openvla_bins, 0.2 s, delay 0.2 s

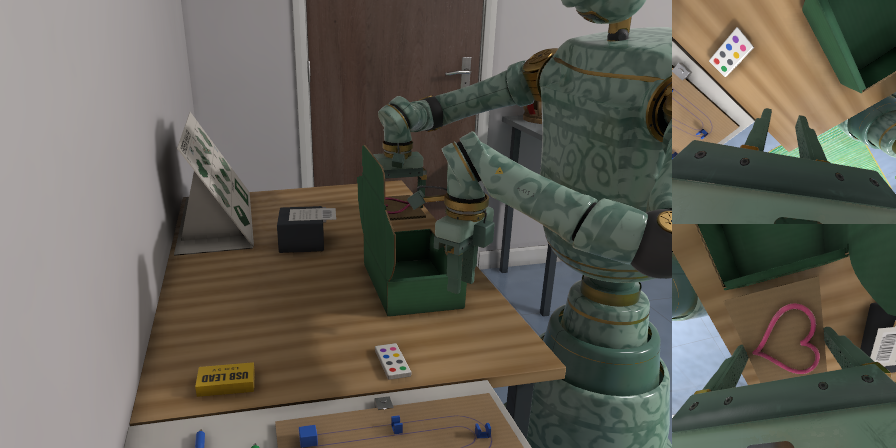R 144 -47 1384, 2 92 39, -99 7 -13, 103. L 212 95 987, 2 93 38, 66 -30 69, 35. Base. Camera 595, -3 -93 -38

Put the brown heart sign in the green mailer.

134 142 91 128 115 123 231 128 128 128 128 128 128 81 128 128 128
